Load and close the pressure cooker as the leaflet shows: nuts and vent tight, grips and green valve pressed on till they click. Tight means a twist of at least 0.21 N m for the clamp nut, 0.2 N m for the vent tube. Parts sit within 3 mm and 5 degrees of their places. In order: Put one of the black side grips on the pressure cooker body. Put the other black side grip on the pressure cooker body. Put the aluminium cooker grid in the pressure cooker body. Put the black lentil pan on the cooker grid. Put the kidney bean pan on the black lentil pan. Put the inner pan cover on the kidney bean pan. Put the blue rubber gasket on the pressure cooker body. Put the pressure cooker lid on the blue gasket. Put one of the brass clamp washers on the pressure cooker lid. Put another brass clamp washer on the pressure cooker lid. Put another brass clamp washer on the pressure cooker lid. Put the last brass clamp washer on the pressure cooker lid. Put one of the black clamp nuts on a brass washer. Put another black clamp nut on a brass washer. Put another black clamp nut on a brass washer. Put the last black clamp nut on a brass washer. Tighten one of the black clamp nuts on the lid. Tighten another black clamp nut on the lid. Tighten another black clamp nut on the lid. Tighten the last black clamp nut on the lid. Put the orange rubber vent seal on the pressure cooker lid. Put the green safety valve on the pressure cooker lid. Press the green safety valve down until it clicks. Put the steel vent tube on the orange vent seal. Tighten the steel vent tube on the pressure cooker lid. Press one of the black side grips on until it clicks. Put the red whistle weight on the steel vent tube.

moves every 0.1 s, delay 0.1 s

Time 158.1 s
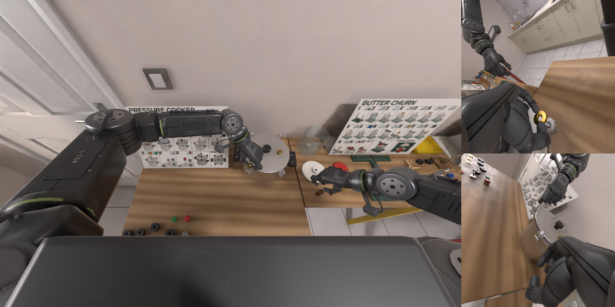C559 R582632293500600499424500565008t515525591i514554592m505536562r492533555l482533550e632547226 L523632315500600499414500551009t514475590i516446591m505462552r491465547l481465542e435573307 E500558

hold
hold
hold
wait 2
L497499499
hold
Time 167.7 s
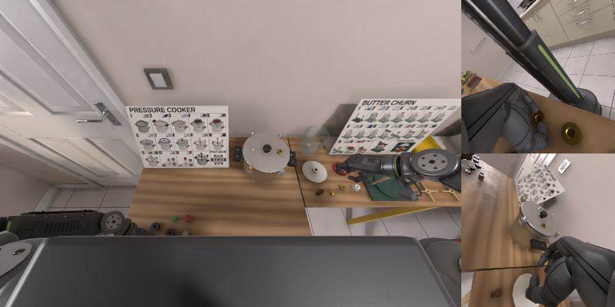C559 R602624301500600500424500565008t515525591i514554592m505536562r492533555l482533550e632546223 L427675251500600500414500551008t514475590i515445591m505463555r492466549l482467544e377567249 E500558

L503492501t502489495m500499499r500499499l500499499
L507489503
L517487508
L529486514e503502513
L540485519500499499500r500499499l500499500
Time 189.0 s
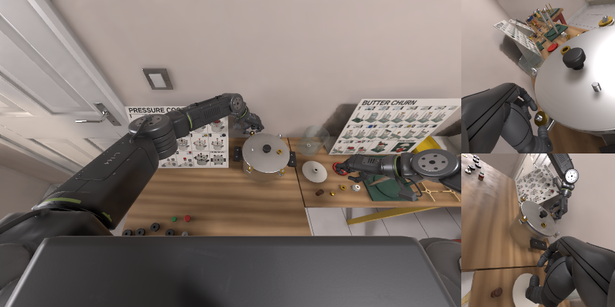C559 R602624301500600500424500565008t515525591i514554592m505536562r492533555l482533550e631546222 L529639361500600500401500484017t514481590i514440591m505464561r492466553l482467549e456577307 E500558

Lr500500502
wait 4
Re500506499 Le500499502
R499498499e500509497 Le498501503
Re499513495 Le497504504
Re499514495 L499498499e496507503
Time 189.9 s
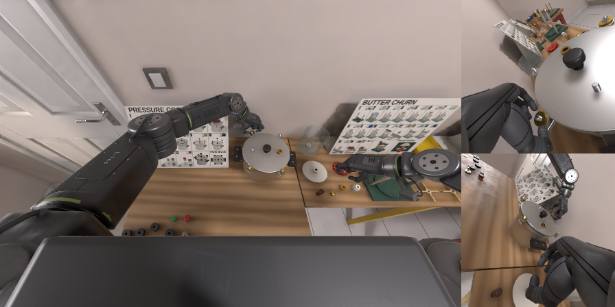C559 R602623301500600500424500565008t515525591i514554592m505536562r492533555l482533550e631546222 L529638361500600500401500484017t514481590i514440591m505464562r492466555l482467550e456576307 E500558

Re499516494 L499498498e496509503
Re499518494 Le495510504
Re499521493 Le495511504
Re498522494 Le495511504
Re498523494 L499498499e496512504
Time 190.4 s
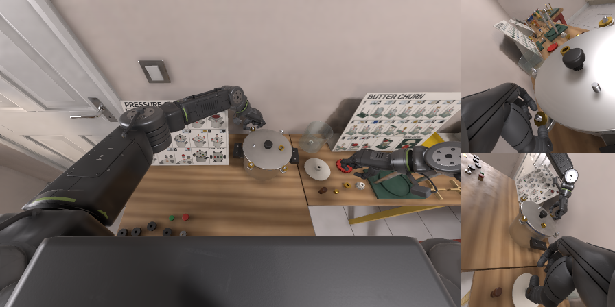C559 R602616301500600500424500565008t515525591i514554592m505536562r492533555l482533550e630545219 L529631361500600500401500484017t514481590i514440591m505464562r492466555l482467550e453572309 E500558

Re499524494 Le496513504
Re499525495 Le496513504
Re499526495 Le497514503
Re499525496 Le498512503
Re499524497 Le498512502
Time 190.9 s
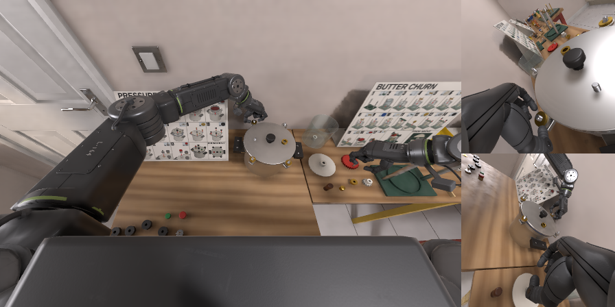C559 R602605301500600500424500565008t515525591i514554592m505536562r492533555l482533550e630543216 L529620361500600500401500483017t514481590i514440591m505464562r492466555l482467550e450566310 E500558

Re499524498 Le499512502
Re499523498 Le499512502
Re500525499 Le499513502
R499500499e500525500 Le500513502
Re500525500 L499500499e500512502
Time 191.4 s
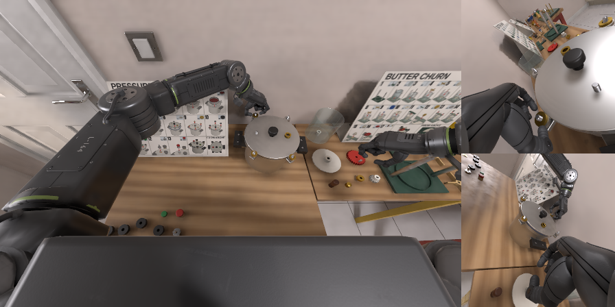C559 R602595301500600500424500565008t515525591i514554592m505536562r492533555l482533550e629543214 L529610361500600500401500484017t514481590i514440591m505464562r492466555l482467550e449561311 E500558

Re500524501 Le500512501
R499500499e500521501 Le501510501
Re500515503
hold
L499500498
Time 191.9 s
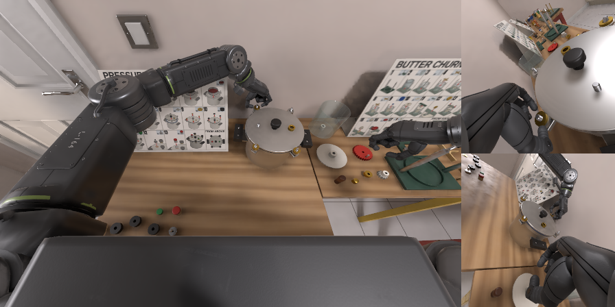C559 R602586301500600500424500565008t515525591i514554592m505536562r492533555l482533550e629542214 L529601361500600500401500484017t514481590i514440591m505464562r492466555l482467550e449556312 E500558

hold
hold
L499498499
L498491498
L497482497t500502500i500498501
L492476492
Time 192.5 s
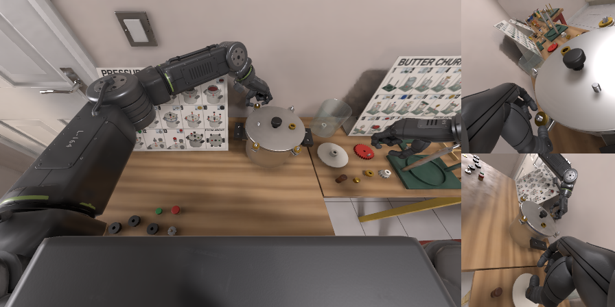C559 R602585301500600500424500565008t515525591i514554592m505536562r492533555l482533550e629542214 L529599361500600500401500484017t514481590i514440591m505464562r492466555l482467550e448555312 E500558

L485474487
L474477477500501500500
L464482468499503500500
L454490459499504500500e441495488
Re501504502 L448496453499505500500e436497482
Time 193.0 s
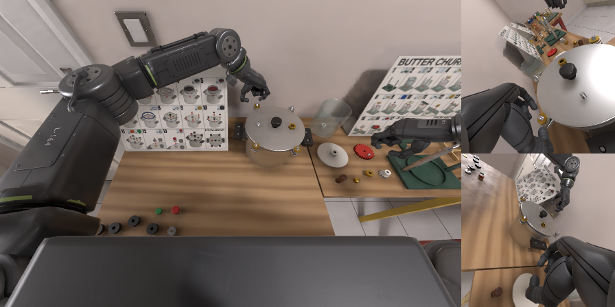C559 R602585301500600500424500565008t515525591i514554592m505536562r492533555l482533550e629542214 L522590355500600500401500484020t514483590i514438592m505464562r492466555l482467550e438551311 E500558

L444502450499506500500e434500477
L443506449499506500500
L442509449499507500500
L442511450499508500500
L442512450499508500500
